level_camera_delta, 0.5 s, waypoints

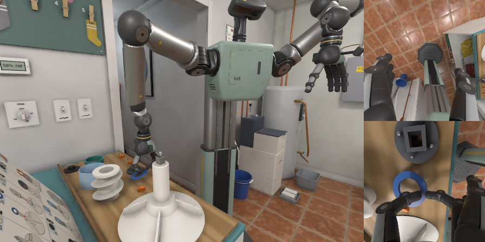R -168 376 721, 0 100 -1, 73 0 69, 5, tips 0 -15 129, 23 89 139, 0 8 130, -23 90 139. L 529 13 652, 0 100 0, -96 0 -29, 126, tips 0 76 145, 23 -74 147, 0 -74 147, -23 -74 147. Base. Camera 425, 0 20 98, 100 1 0

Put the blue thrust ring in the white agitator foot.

R494498512500500500495t500502498i500500500m500497499r500500500 L500500500500500500500 B500500500
